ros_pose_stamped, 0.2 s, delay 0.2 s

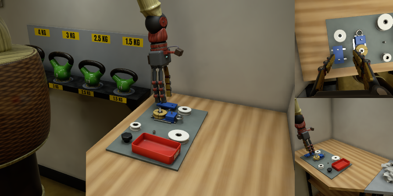R 475 -424 922, -1 -19 -98, -99 -14 4, 66. Base. Camera -324 -907 1303, 75 53 -39, 59 -81 2
pose: {position: {x: 0.4748, y: -0.4240, z: 0.9222}, orientation: {x: 0.751, y: -0.653, z: 0.060, w: 0.076}}
gripper: {position: 0.0659}
base: {forward: 0.0000, left: 0.0000, turn_left: 0.000}

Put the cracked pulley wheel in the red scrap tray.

pose: {position: {x: 0.4550, y: -0.4246, z: 0.9270}, orientation: {x: 0.713, y: -0.669, z: 0.135, w: 0.162}}
base: {forward: 0.0001, left: 0.0000, turn_left: 0.000}
